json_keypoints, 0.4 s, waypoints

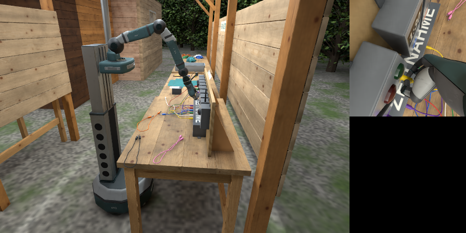R 666 84 1008, 50 59 -63, -1 -72 -69, 1, tips 17 36 106, 18 58 109, 7 45 62. Base. Camera 622 -1512 1509, -8 92 -39, 100 9 1
{"arm": {"points": [605.1, 12.3, 1083.5, 665.6, 91.1, 1015.4, 665.5, 76.1, 1001.1], "thumb": [16.6, 35.9, 106.1], "index": [18.2, 58.3, 108.8], "middle": [6.5, 45.1, 62.3]}, "base": [0.0, 0.0, 0.000]}

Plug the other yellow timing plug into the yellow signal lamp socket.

{"arm": {"points": [604.6, 12.3, 1084.2, 665.3, 91.9, 1016.9, 665.2, 75.4, 1001.2], "thumb": [16.8, 33.4, 106.6], "index": [18.2, 60.1, 108.9], "middle": [6.5, 45.1, 62.1]}, "base": [0.2, 0.0, 0.000]}
